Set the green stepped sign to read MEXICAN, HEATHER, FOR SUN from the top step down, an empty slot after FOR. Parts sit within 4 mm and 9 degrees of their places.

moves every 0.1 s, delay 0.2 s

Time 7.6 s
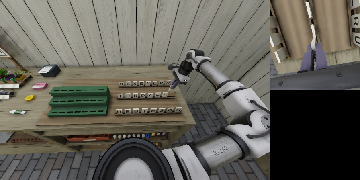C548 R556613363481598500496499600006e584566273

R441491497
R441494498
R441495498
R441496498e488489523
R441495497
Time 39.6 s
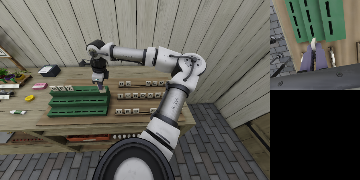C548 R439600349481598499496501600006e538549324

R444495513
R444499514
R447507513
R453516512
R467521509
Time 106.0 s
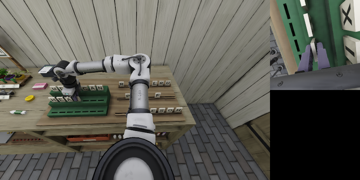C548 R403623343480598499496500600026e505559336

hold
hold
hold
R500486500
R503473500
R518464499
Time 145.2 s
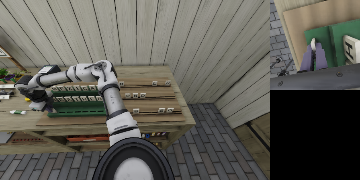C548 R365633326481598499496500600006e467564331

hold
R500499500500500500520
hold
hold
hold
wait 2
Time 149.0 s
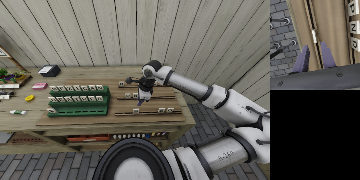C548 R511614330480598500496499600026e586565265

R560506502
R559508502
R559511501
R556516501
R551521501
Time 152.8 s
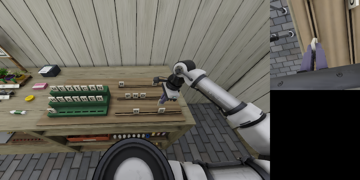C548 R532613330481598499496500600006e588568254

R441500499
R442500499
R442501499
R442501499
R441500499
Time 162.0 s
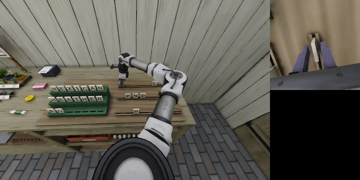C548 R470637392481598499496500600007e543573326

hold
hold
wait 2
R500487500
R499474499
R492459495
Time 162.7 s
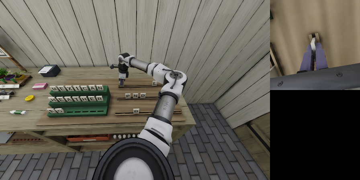C548 R470636393481598499496500600006e543572326

R484454490
R475453483
R469458478
R464462475
R462464473
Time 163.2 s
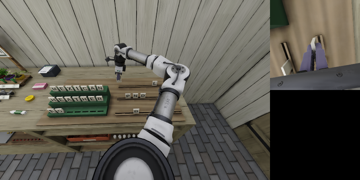C548 R461614386481598500496499600006e541561326

R462467471
R461469469
R462473466
R461475464
R461482462e480490504
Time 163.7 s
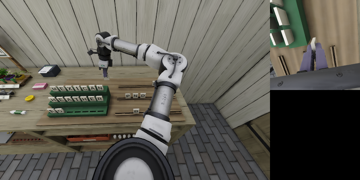C548 R444599373480598500496500600006e532551327

R460488460e478499507
R460498460e477502508
R459506460
R459515462
R460521464
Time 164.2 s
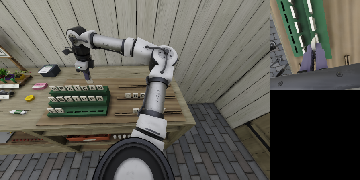C548 R424593353481598500496500600006e521548330

R460526467
R461529469
R462533471
R464536474
R468540478
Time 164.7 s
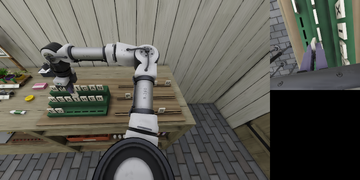C548 R402606335481598499496500600006e505550333

R474541483
R483536489
R492527494
R498515498
hold
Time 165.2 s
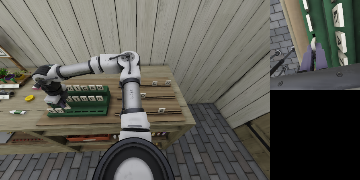C548 R391623327480598499496500600006e493557335

hold
hold
R500504500
R500509501
R500512500
R500511500
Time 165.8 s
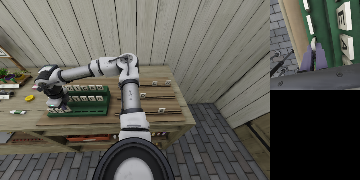C548 R391627327480598499496500600006e492559336

R500511500
R500511500
hold
R500503500
hold
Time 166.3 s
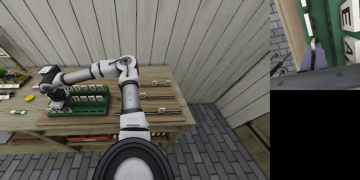C548 R391633327480598499496500600006e492561336

R500500500
hold
R500500500500500500520
hold
hold
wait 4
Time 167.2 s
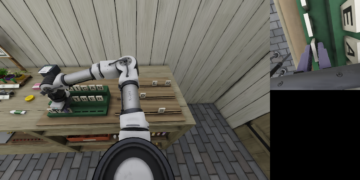C548 R390633327480598500496500600026e492561336

hold
hold
R500487500
R503474500
R517464501
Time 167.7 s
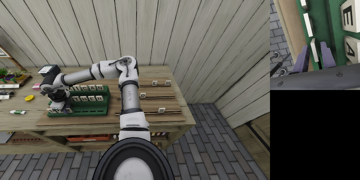C548 R391632327480598499496500600026e492561336

R533465501
R548472501
R555481501
R559489501
R559493501
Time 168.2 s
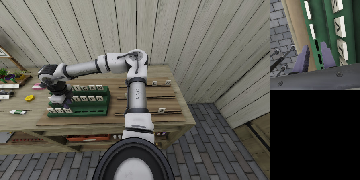C548 R405617328480598500496499600026e510552334

R559496500
R559498500
R560501501
R560502501
R560502501
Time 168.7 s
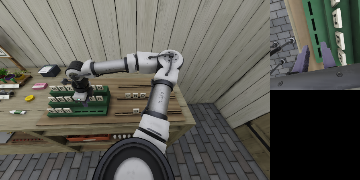C548 R434614328480598500496499600026e540552324

R559502501
R559501501
R559500501499500500500
R560499500
R559498501
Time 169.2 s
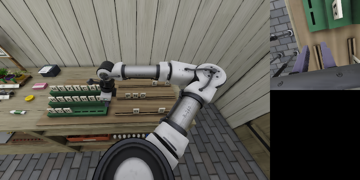C548 R464615329480598500496499600026e567557303

R559498501
R559499501
R559500501
R559500501
R559502501
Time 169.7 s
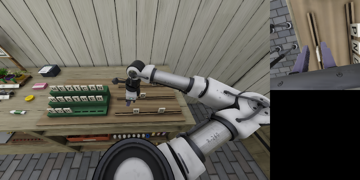C548 R498615329480598499496500600026e583564277

R559504501
R559508501
R558510502
R555516501
R550521501501500500500
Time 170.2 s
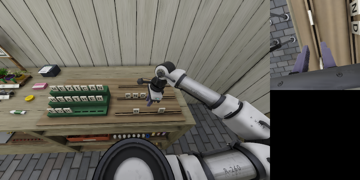C548 R525617330480598499496500600026e589571255

R535523500
R519521500
R507513501
hold
R500501500
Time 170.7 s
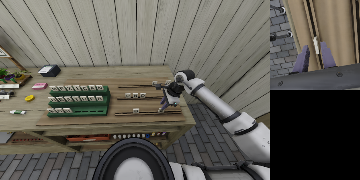C548 R543626330480598500496500600026e589577246

hold
hold
hold
R500512500
R500523500
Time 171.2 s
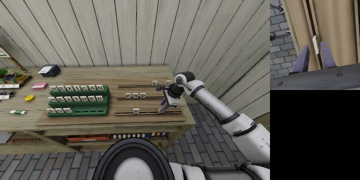C548 R543627330480598500496500600026e589578246

R499526500
R500519500
R500511500
hold
hold
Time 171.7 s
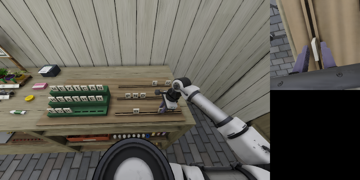C548 R543637330480598500496500600026e589582246

R500499500500500500474
hold
hold
hold
hold
hold
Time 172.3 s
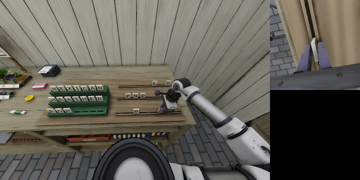C548 R543637330480598500496500600006e589582246

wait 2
R500487500
R498474500
R486462500
R472461500
R457467500
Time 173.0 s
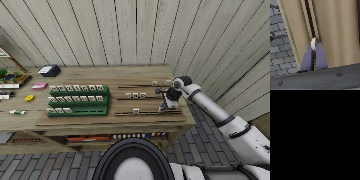C548 R541628330480598500496499600006e589578247

R447477499499500500500
R442486499
R441490499
R441493499
R440494500
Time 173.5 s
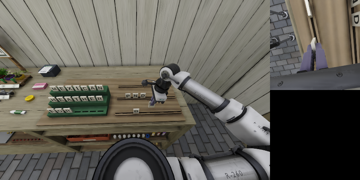C548 R519617330481598499496500600006e587568263

R440496500
R441498500
R441500499
R441501499500500500500
R441501499
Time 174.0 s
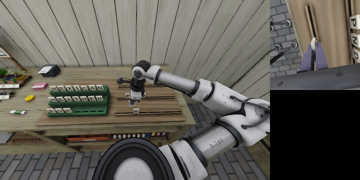C548 R485615329481598499496500600006e578561288

R440500499
R440499499
R441498500
R441499500
R441501499
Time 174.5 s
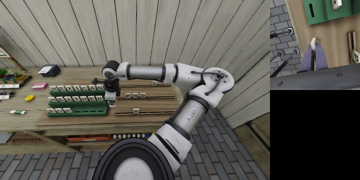C548 R458615329481598499496500600006e556555313

R440504499
R441508500
R445514500
R450520499
R465523500
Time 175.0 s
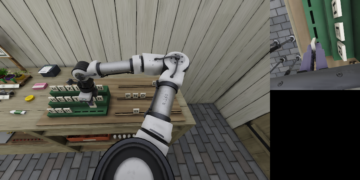C548 R426618328481598499496500600006e528553329

R481522500
R494514501
hold
hold
hold
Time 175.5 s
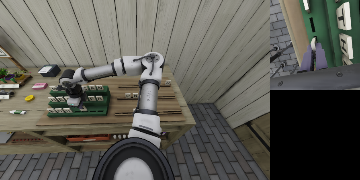C548 R416626328480598499496500600006e517556333

R500505500
R500509500
R500512500
R500512501
R500512500
R500510500
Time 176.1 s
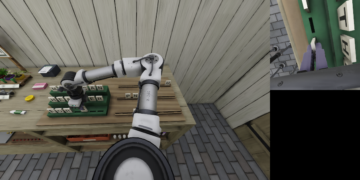C548 R415630328480598499496500600006e517558334

R500507500
hold
hold
R500500500500500500520
hold
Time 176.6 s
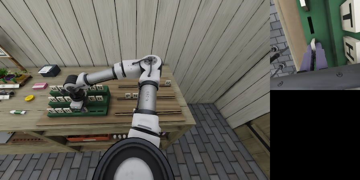C548 R415633328480598499496500600006e517560334

hold
hold
hold
hold
hold
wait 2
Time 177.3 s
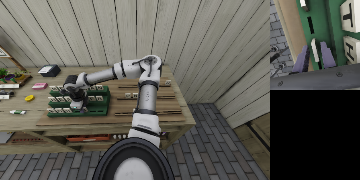C548 R415633328480598499496500600026e517560334

R500487500e501497499
R503473501e505492497
R516463507
R531464514
R544470520
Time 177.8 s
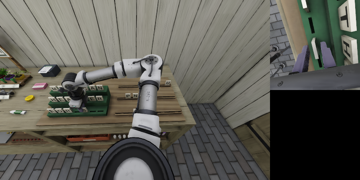C548 R416626328480598499496500600026e520557333

R550479522
R553487523
R554492524
R554495524
R555499525
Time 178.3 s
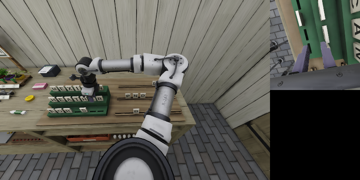C548 R442614340480598499496500600026e543555323

R555500525
R555500524
R555499524
R555499524
R555499525
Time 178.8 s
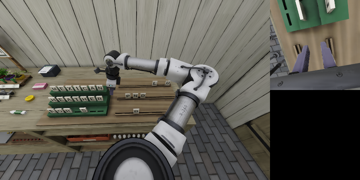C548 R467613351480598499496500600026e562559309

R555499525
R555499525
R556499524
R556500524
R555501524
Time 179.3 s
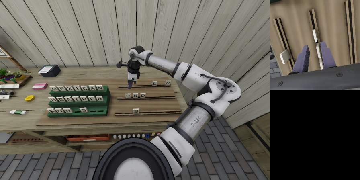C548 R495613364480598499496500600026e572563299

R555501525
R555501525
R556502525
R555504525
R555505525
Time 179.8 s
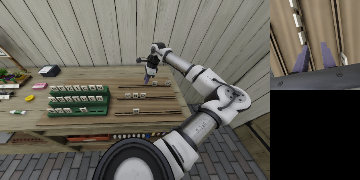C548 R526613377480598499496501600026e575566295

R555507524501500500500
R555509524
R554512525
R551516524
R546521522
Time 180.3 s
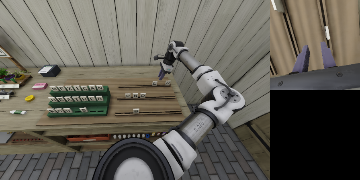C548 R554617389479598499496500600026e573569299

R533523515
R518522509
R507514504
R502506502
R500500501
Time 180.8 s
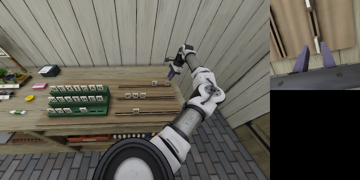C548 R568627395479598499496500600026e568574306

R499500500500500499500
hold
hold
R500512500
R499523500
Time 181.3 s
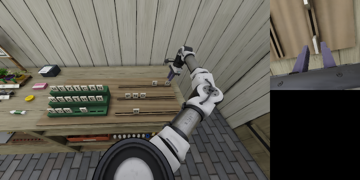C548 R568627395480598499496500600026e568574306

R499527500
R500520500
R500511500
R500504500
hold
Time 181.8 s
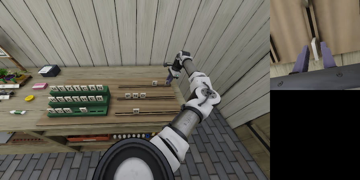C548 R568637395480598499496500600026e568579306

R500500500500500500474
hold
R500500500
hold
hold
hold
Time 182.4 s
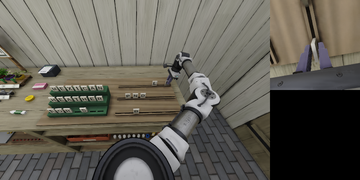C548 R568637395480598499496500600006e568579306

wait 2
R500488500
R499475499
R489463494
R477461488
R463467482
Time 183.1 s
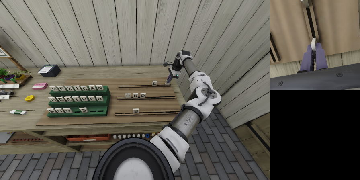C548 R568631395481598499496500600006e569575305

R455477478
R450486475
R449490474
R448493473
R448494473
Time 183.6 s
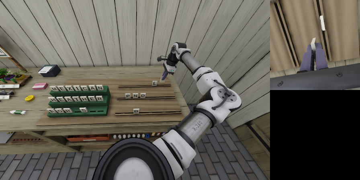C548 R548618385481598500496500600006e575569296

R448495473
R448496474
R448498473
R448498473
R448498473
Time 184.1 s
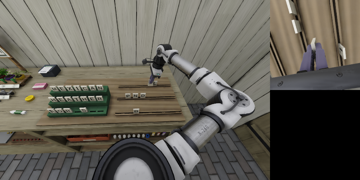C548 R522615372481598500496500600006e576566293

R449498473
R449499473
R449500472
R449500472
R450499472
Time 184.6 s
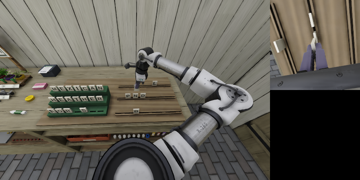C548 R494614357481598500496500600006e573563297

R450498473
R449498473
R449498473
R449498474
R449499476
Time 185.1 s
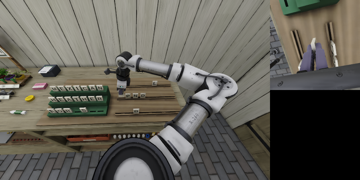C548 R471614345481598500496500600006e563558308

R447502478
R447506481
R447511483
R451518486
R456523488
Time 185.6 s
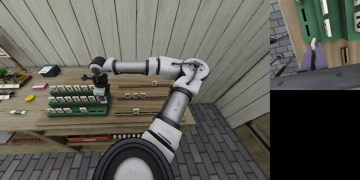C548 R444615333481598500496500600006e543554323

R470525492
R484522495
R495513499
hold
hold
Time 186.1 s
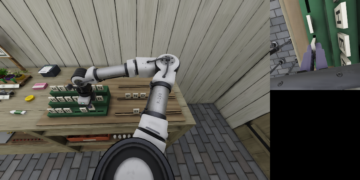C548 R428626329480598500496500600006e530557330

hold
R500505500
R500509499
R500512499
R500511500
R500511500
